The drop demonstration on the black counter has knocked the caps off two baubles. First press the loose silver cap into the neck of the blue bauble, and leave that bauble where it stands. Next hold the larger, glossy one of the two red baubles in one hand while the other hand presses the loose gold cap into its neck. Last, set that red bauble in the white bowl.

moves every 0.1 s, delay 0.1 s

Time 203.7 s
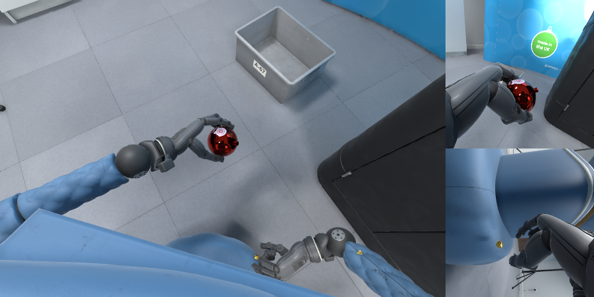C569 R527680234427563527444469423027t517516624i526576625m506544575r487540567e599600198 L500634304580559489475516404071t517493624i528406625m506405624r484411621e390598246 E515569

R500502499e485507492
R499509498e487507499
R498514497
R498515497
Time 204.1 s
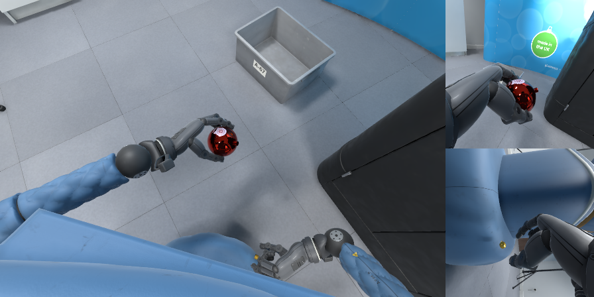C569 R527683234427563527444469423027t517516624i526576625m506544575r487540567e593603194 L500634305580559489475515404071t517493624i528406625m506405624r484411621e390598247 E515569

R498513497
R499508498
R499504499
R500503499
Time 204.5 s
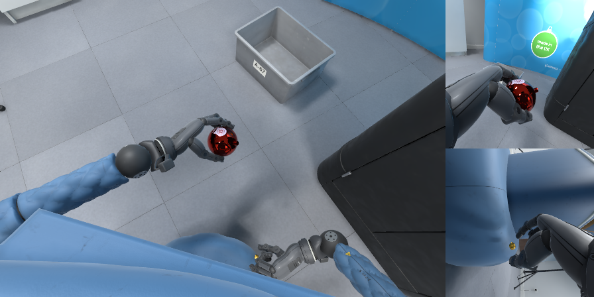C569 R526688233427563527444469423027t517516624i526576625m506544575r487540567e590605196 L500634304580559489475516404071t517493624i528406625m506405624r484411621e390598246 E515569

R500503499e493503501
Re494502500
hold
hold
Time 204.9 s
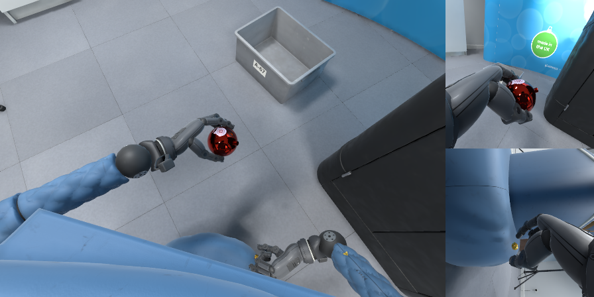C569 R526689232427563527444469423027t517516624i526576625m506544575r487540567e588606196 L500634305580559489475515404071t517493624i528406625m506405624r484411621e390599246 E515569

R501498500 Lt503463493
R502498500t500505500i500498500
Rt500506500i500495500
hold
Ri500496500
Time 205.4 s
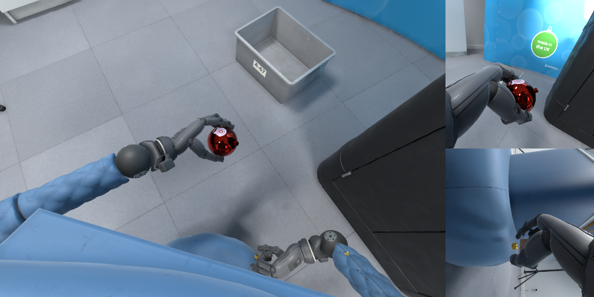C569 R526689232427563527444469423021t517521624i526573625m506544575r487540567e588606196 L500634305580559489475516404071t516493624i528406625m506404624r484411621e390599246 E515569

Rt500504499m500500499r500500499
Rt501508498i500494499m500500497r500500497
Rt500503500i500496500m500501500r500500499
Rt500502500i500496500m500500501r500500501
Rt500501501i500498501
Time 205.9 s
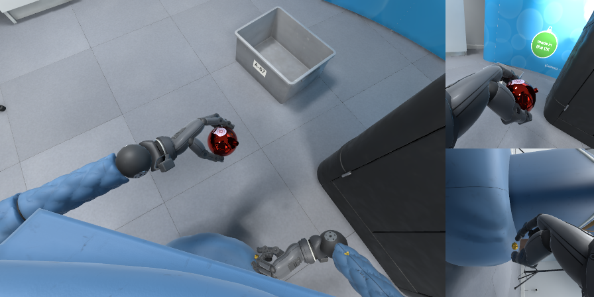C569 R527689233427563527444469423012t517527623i525567624m506544573r487540565e588606196 L500634305580559489475516404071t516493624i528406625m506404624r484411621e390599246 E515569

Rt500503500i500496500
Rt500503500i500496500
Rt500504500i500495500
Ri500496500
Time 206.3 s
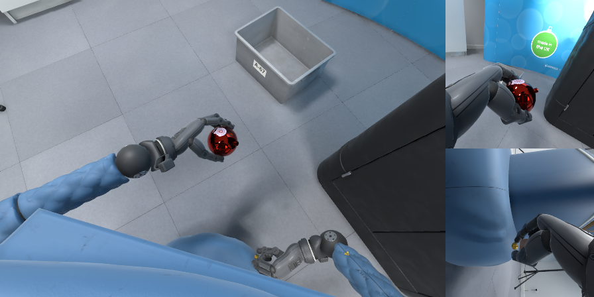C569 R526689233427563527444469423007t517529623i525563625m506544575r487540567e588606196 L500634305580559489475516404071t516493624i528406625m506404624r484411621e390599246 E515569

Rt500504500i500495500
Rt500499500i500495500
R500499499i500495500
hold
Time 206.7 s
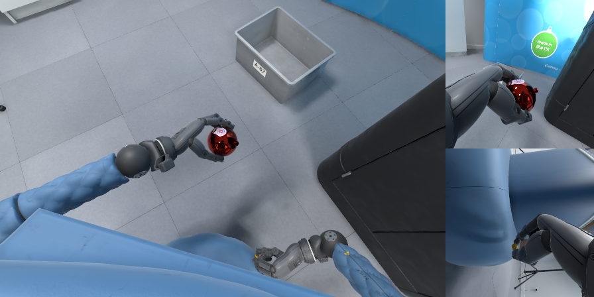C569 R527689233427563527444469423004t517531624i524558625m506544575r487540567e588606196 L500634305580559489475516404071t516493624i528406625m506404624r484411621e390599246 E515569

Rt500505499i500497499m500500499r500500499
Rt501510498i500494497m500500497r500500497
Rt501511498
Ri499494498m500500497r500500497
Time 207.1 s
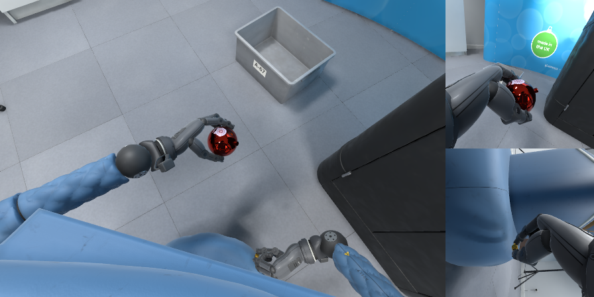C569 R527689232427563527444469423002t517531624i524556624m506544573r487540565e588606196 L500634305580559489475516404071t516493624i528406625m506404624r484411621e390599246 E515569

Rm500500497r500500497
Rm500500497r500500497
Rm500500497r500500497
Lt505463493i498526500
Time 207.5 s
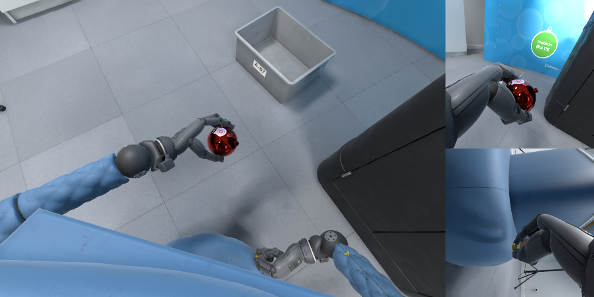C569 R527689232427563527444469423001t516532624i524556625m506544570r487540561e588606196 L500634305580559489475516404071t516493624i528406625m506404624r484411621e390599246 E515569

Rm500500497r500501497
R500497499
R500495499
R500494500m500500497r500501498
R500494501
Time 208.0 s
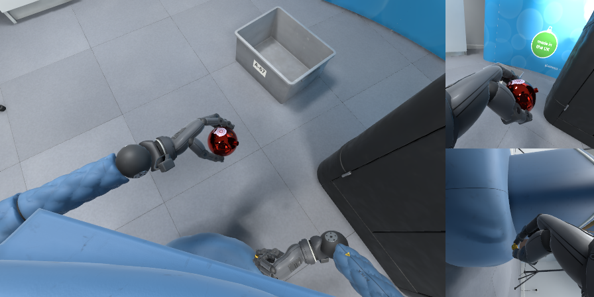C569 R527688232427563527444469423001t516533624i524556625m506544566r487541558e589605195 L500634305580559489475516404071t517493624i528406625m506405624r484411621e390599246 E515569

R500492501
R500491500
R500494499
hold
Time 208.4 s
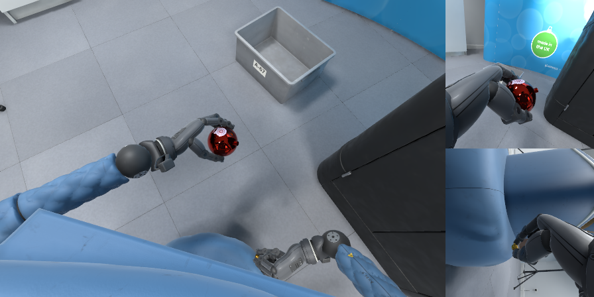C569 R527685232427563527444469423001t516533624i524556625m506544564r487542557e591604194 L500634305580559489475516404071t517493624i528406625m506405624r484411621e390599246 E515569

hold
R501495504
R501491508
R502487512
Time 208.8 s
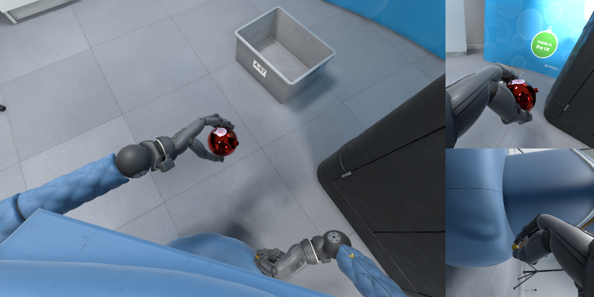C569 R527684233427563527444469423001t516533624i524556625m506544564r487542556e591604194 L500634305580559489475516404071t517493624i528406625m506405624r484411621e390599246 E515569

R503485514
R503484515
R502484514
R502484514
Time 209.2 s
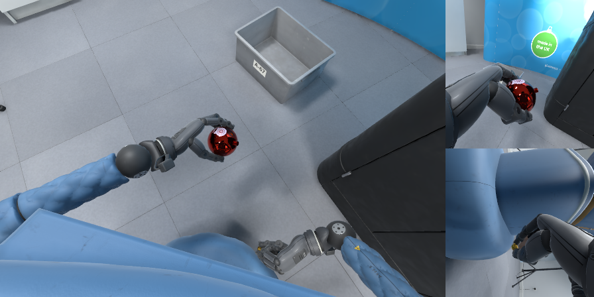C569 R528679239427563527444469423001t516533624i524556625m506544564r487542556e594603196 L500634305580559489475516404071t517493624i528406625m506405624r484411621e390599246 E515569

R503484514t503508498i499493497m500501500r500501500
R502487512
R501491508
R500495504
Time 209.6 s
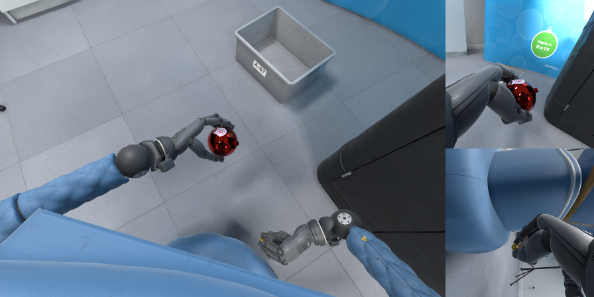C569 R529672245427563527444469423001t517533624i524556625m506545564r486543556e596602198 L500634305580559489475516404071t517493624i528406625m506405624r484411621e390599246 E515569

R500497501t502509498
Rt499503499
Rt498498501i500504502m500499511r500497510
Rt499501501i500501502
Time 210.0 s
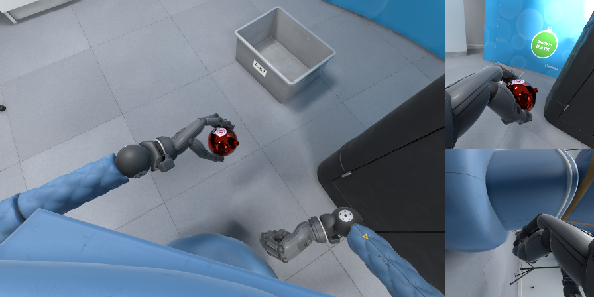C569 R529671246427563527444469423000t518539622i524551623m506545564r486543556e597601198 L500634305580559489475516404071t517493624i528406625m506405624r484411621e390599246 E515569

hold
Rt500503500i500497500r500500503
Rt500503500i500498500
R500499501499501500500t500504499i500496499r500500499
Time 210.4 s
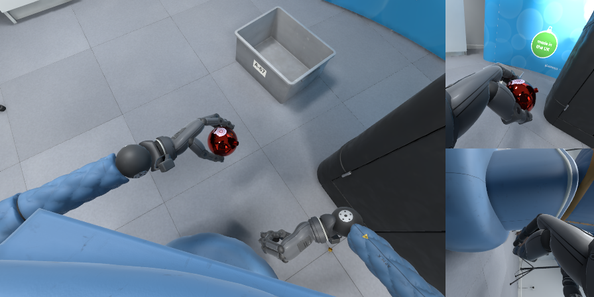C569 R529671246427563527444469423000t517539623i524553625m506544575r487540566e597601198 L500634305580559489475516404071t517493624i528406625m506405624r484411621e390599246 E515569

R499500503497505499500t501508498i500492497m500500497r500500497
R498502506495509498500t501507498
R498504508492512498500t501503499i500496499m500500497r500500497e499501501
R498506511489516498500t501503499m500500497r500500497e500500502
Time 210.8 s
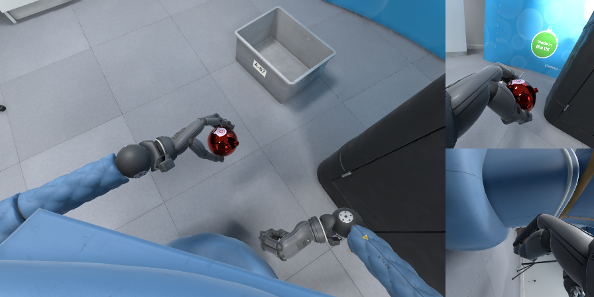C569 R529672248430565529439466429000t516541623i524551625m506544572r487540564e596602197 L500634305580559489475516404071t517493624i528406625m506405624r484411621e390598246 E515569

R500508513486520498500m500500497r500501498e499500500
R501509515483524498500r500501498e498501498
R503511516481527498500r500501499e498501497
R507514517478530499500e498501497
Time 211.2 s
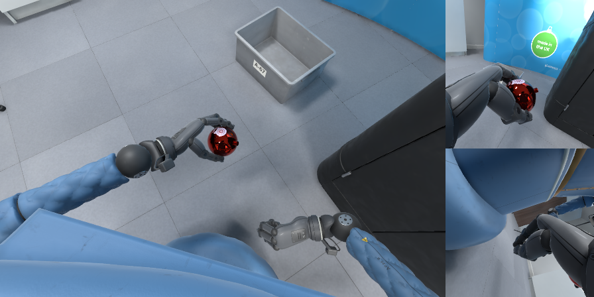C569 R529676254442574533420456459000t516540623i524551625m506544569r487541561e596602197 L500634305580559489475515404071t517493624i528406625m506405624r484411621e390599246 E515569

R511517518476534499500e497501497
R515520517474536500500e497501496
R519522514472539501500e497501496
R524525511471541502500e497501496
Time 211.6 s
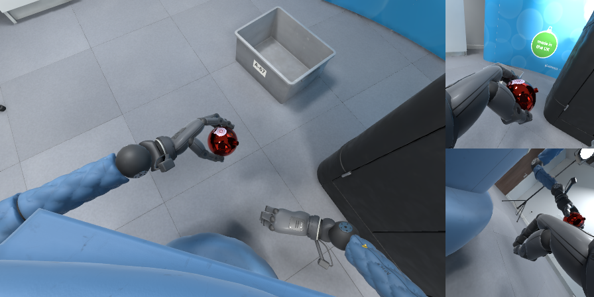C569 R534685261458586528414452520000t516540623i524551625m506544569r487541561e595602196 L500634305580559489475516404071t517493624i528406625m506405624r484411621e390599246 E515569

R529527507471543503500e497501496
R532529502472544503500
R536530496472545503500
R539530490473546503500
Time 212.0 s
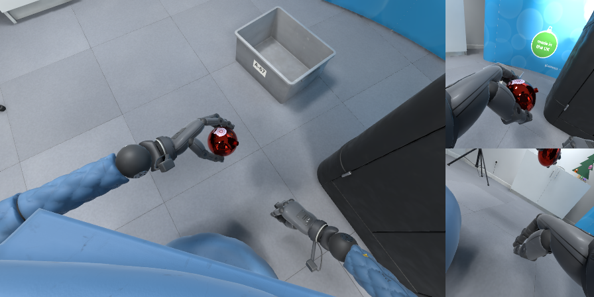C569 R547698264467594511452473584000t516540623i524551625m506544569r487541561e594602193 L500634305580559489475515404071t517493624i528406625m506405624r484411621e390599246 E515569

R541530483475546502500t500503499i500497499
R540528477477546500500
R539526472479544499500e496501495
R538523468482542498500e497501497
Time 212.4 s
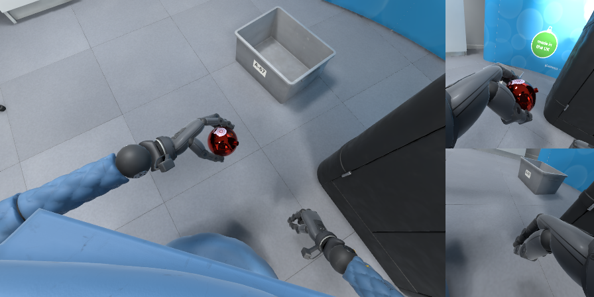C569 R565711256465594497521511597000t516540623i524551625m506544569r487541561e593602191 L500634305580559489475516404071t517493624i528406625m506405624r484411621e390598246 E515569

R536519465484540497500e497500497
R532515464486536496500e497500498
R528512464487532495500e498501499
R524508466489528494500e498501499
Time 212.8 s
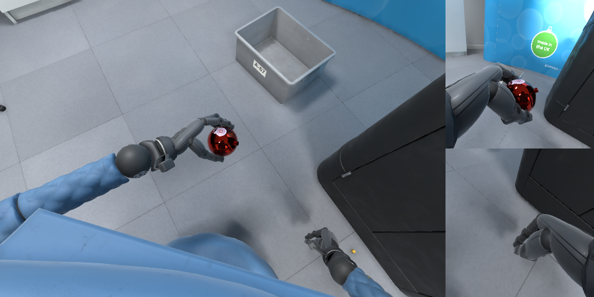C569 R581721241465594495572530562000t516540623i524551625m506544569r487541561e592602190 L500634305580559489475516404071t517493624i528406625m506405624r484411621e390598247 E515569

R520505470491524494500e498501499
R516503474493520495500e498501500
R511502479494515496500e498501500
R508500485496510496500e499501500
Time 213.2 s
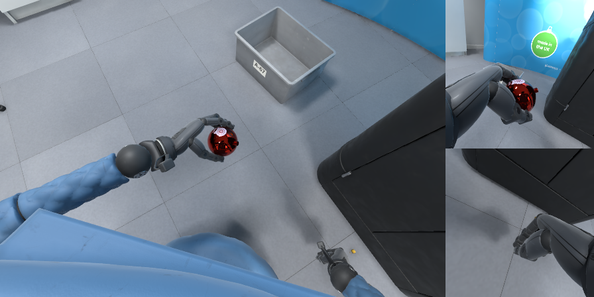C569 R590724227471595494592530525000t516540623i524551625m506544569r487541561e591602189 L500634305580559489475516404071t517493624i528406625m506405624r484411621e390599247 E515569

R504499492498505498500
R501499497499502499500
hold
hold
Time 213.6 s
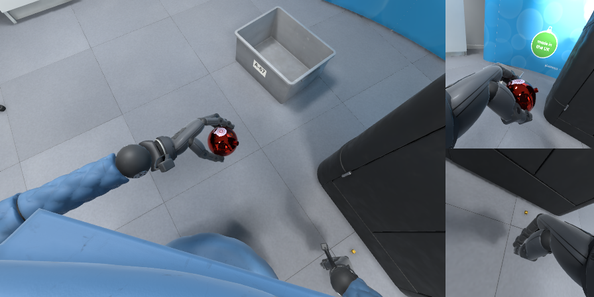C569 R592724223473596493595528514000t516540623i524551625m506544569r487541561e591602188 L500634305580559489475516404071t517493624i528406625m506405624r484411621e390599246 E515569

hold
Rt503502499i500501500m500500501
Rt524512496i503530504m500500517r500498507
Rt542526485i506563495m500521546r500502532
Rt544539471i508578478m500571551r498539557
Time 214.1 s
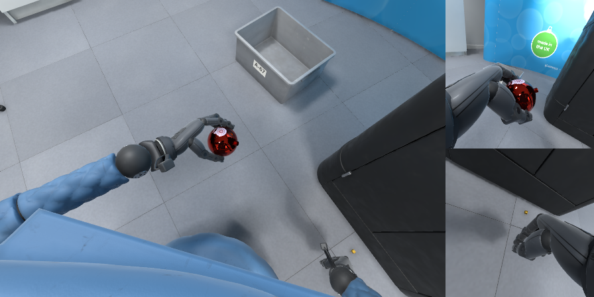C569 R592724223473596492595527515000t530545622i525567628m506542579r487540565e591602188 L500634305580559489475516404071t517493624i528406625m506405624r484411621e390598246 E515569

Rt525545461i507561470m500602519r492593538
Rt500540464i504532477m500584491r491597507
Rt492525478r494563482
Rt490512491i501505495m500513490
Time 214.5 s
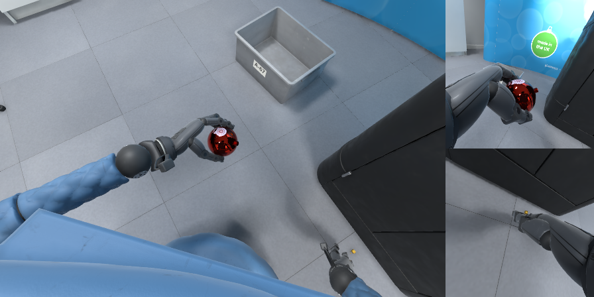C569 R592724223473596492595527515027t565596579i533637603m506642611r480630610e591602188 L500634305580559489475516404071t517493624i528406625m506405624r484411621e390598246 E515569

Rt496504497i500504496m500507493r499507492
R504499501500499501500t498502499r499506494
R511499504500498503500i500503496m500503496
R519500506499496505500i500503496
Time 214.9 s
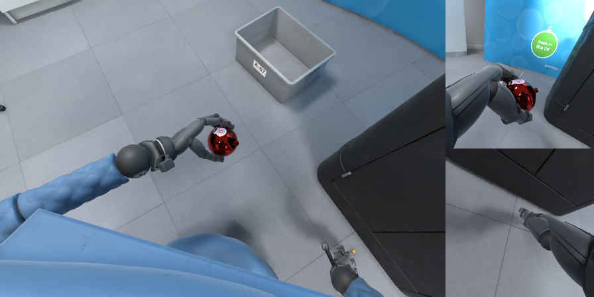C569 R593724223472596492595529515027t559603574i533641599m506652602r478643598e591602188 L500634305580559489475516404071t517493624i528406625m506405624r484411621e390598246 E515569

R524500508499495506500
R527500509499495507500t501500500i500503496
R528500509499495508500
R525500509499495507500i500502497
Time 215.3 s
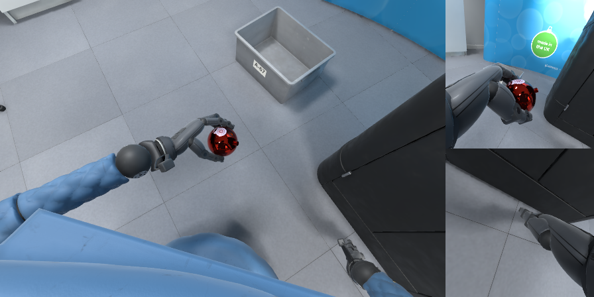C569 R604725227463592488590539522028t559603574i533641599m506653601r478645597e597600194 L500634305580559489475516404071t517493624i528406625m506405624r484411621e390598246 E515569

R520499507499496504500i500503496
R512498504500498502500i500502497
R505498502500499501500t499500500i500503496
Rt498501500i500502497
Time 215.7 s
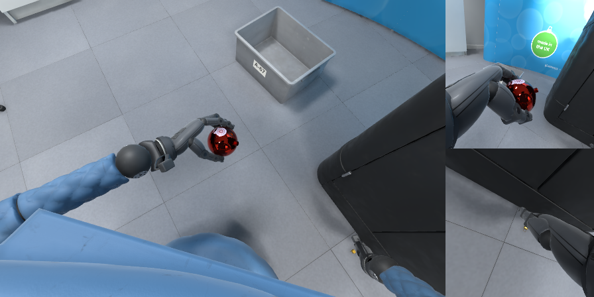C569 R611725229458590486586544526027t559603574i533641599m506653601r478645597e601599202 L500634304580559489475516404071t517493624i528406625m506405624r484411621e390598246 E515569

Ri500503496
hold
Rt500500499 Lt503464493
Rt501500500i500502497
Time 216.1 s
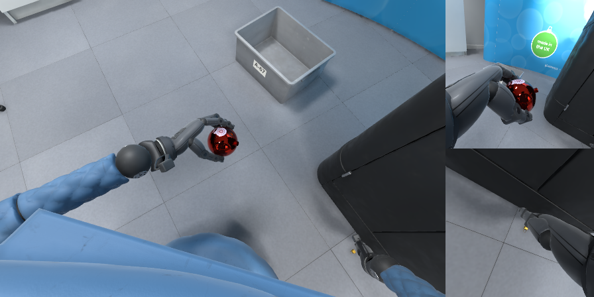C569 R611725229458590485586544526027t558603574i533641598m506653601r478645597e601599202 L500634304580559489475516404071t517493624i528406625m506405624r484411621e390598246 E515569

R498498499t500500501
hold
Rt499500500i500503496
hold
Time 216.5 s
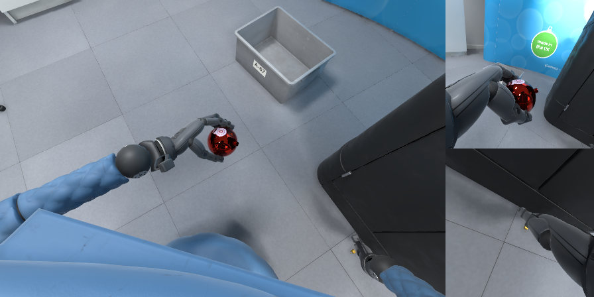C569 R611725229458590485586544526028t559602574i533641599m506653601r478645597e601599202 L500634304580559489475516404071t516493623i528406625m506405624r484411621e390598246 E515569

Ri500502498
R500499500i500502498
R498503499t497501500
R496508499t500501500
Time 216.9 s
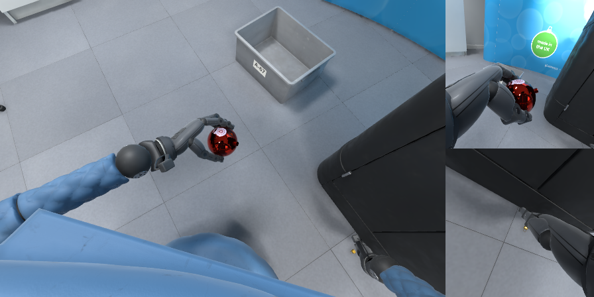C569 R611726229458590485586544526028t558603574i533642597m506653601r478645597e601599202 L500634304580559489475516404071t516493623i528406625m506405624r484411621e390598246 E515569

R495510499i500501499
R496509500t499500500
R497506500t499500500
R498504499
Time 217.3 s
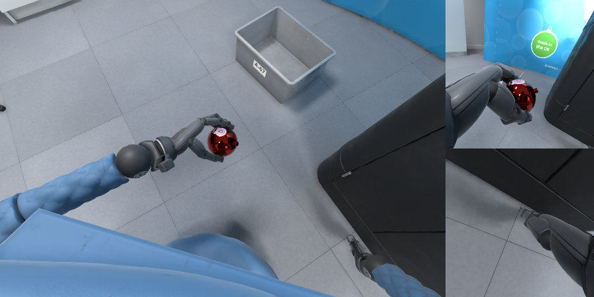C569 R609730229458590486586544526028t557603574i533643596m506653601r478645597e595603207 L500634304580559489475516404071t516493623i528406625m506405624r484411621e390598246 E515569

R499503499
R499502500 Lt505463493
R498501499
R495500498
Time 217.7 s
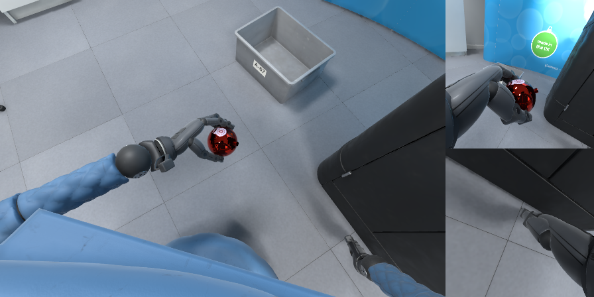C569 R609732228458590485586544526028t558603574i533643596m506653601r478645597e591605211 L500634304580559489475516404071t516493623i528406625m506405624r484411621e390598246 E515569

R495499498
R495499497
R493499496
R492499496
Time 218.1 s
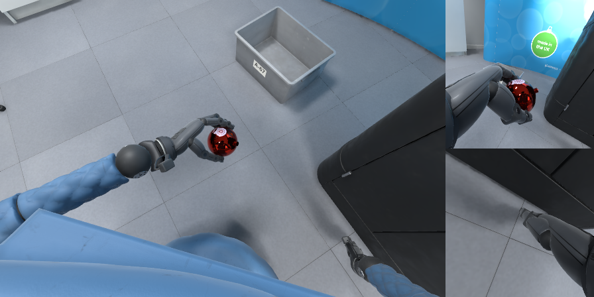C569 R607733228458590485586544526028t558603574i533643596m506653601r478645597e590606210 L500634304580559489475516404071t517493624i528406625m506405624r484411621e390598246 E515569

R493499497
R492499497
R490499496m500500501
R491498495m500500501
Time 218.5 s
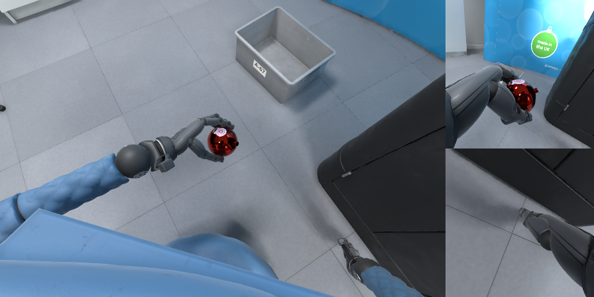C569 R603734226458590485586544526029t558603574i533643596m506654600r478645597e589606208 L500634304580559489475516404071t517493624i528406625m506405624r484411621e390598246 E515569

R490498495m500499502
R490498495m500498503
R490498496
R491498495m500499501e501499497
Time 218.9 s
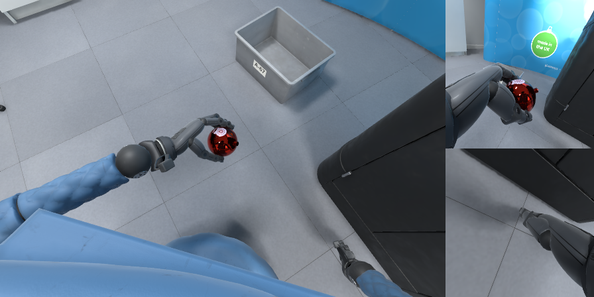C569 R599734224459590485586544526029t558603574i533643596m506655600r478645597e589606204 L500634304580559489475516404071t517493624i528406625m506405624r484411621e390598246 E515569

R491498495m500498502
R491498496m500498502
R490499496
R490499496m500498502
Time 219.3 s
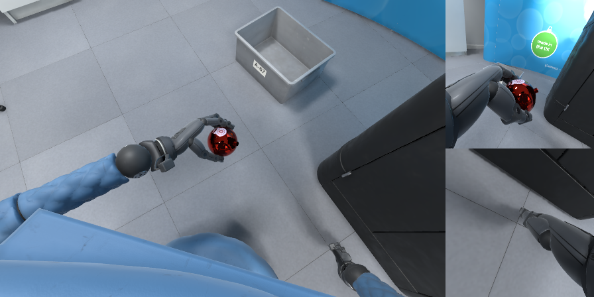C569 R596734223459590485586544526029t558603574i533643596m506653601r478645597e589606201 L500634305580559489475516404071t517493624i528406625m506405624r484411621e390598247 E515569

R490498496
R491498495m500497503
R494499497m500498502
R496499498
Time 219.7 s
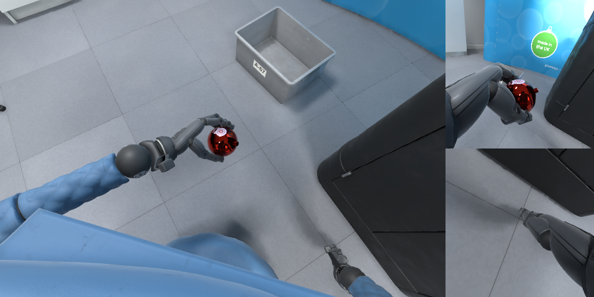C569 R592733221459590485586544526028t558603574i533643596m506652602r478645597e588606198 L500634305580559489475516404071t517493624i528406625m506405624r484411621e390599247 E515569

R497499498
hold
hold
hold
R502492501
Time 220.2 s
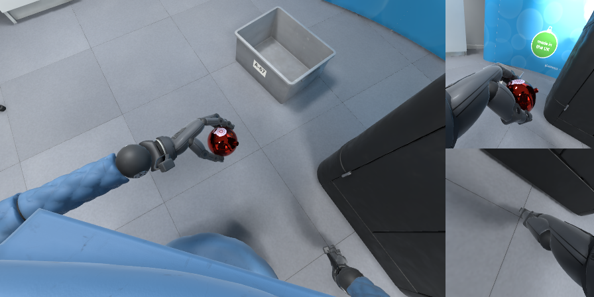C569 R591734221459590485586544526028t558603574i533643596m506652602r478645597e588606198 L500634305580559489475516404071t517493624i528406625m506405624r484411621e390599247 E515569

R506487502
R515487502m500501499
R523490502
R527490502
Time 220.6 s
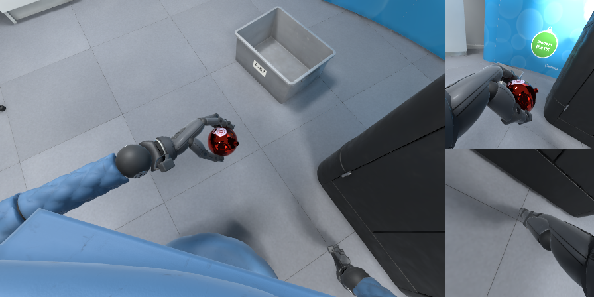C569 R594730221458590485586544526028t558603574i533643596m506651603r478645597e593603195 L500634305580559489475516404071t517493624i528406625m506405624r484411621e390599247 E515569

R525491502m500501499
R515494501
R504497500
Lt506463493m499514500
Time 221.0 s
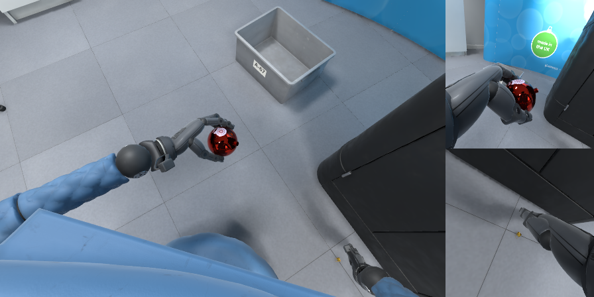C569 R604727222458590485586544526028t558603574i533643596m506653601r478645597e599600196 L500634305580559489475516404071t517493624i528406625m506405624r484411621e390599246 E515569

hold
Ri500501498
Rt510493504i500497504m500498503r500499501
Rt523469520i499489511m500490510r501495506
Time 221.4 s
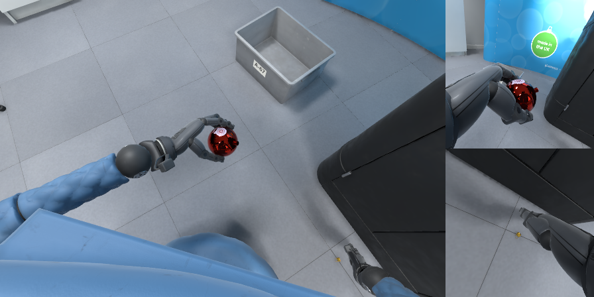C569 R604727222458590485586544526028t558603574i533643596m506653601r478645597e599600196 L500634305580559489475516404071t519493624i528406625m506405625r484411621e390599246 E515569

Rt515439538i497474522m500476518r501486513
Rt482415545i497472520m500463519r503474519
Rt444413531m500467512r503476516
Ri499487507m500479506r502483509 Lt502463493
